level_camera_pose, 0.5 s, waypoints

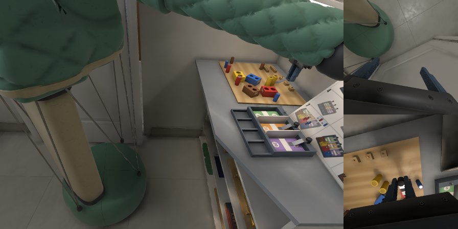R 609 416 801, 1 100 1, 4 0 -100, 18. L -624 650 909, 0 100 0, -77 0 63, 110. Base. Camera 1306, 5 65 75, 100 -7 0
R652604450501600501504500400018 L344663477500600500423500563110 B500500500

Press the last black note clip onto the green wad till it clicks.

R636608413500600501506501400000
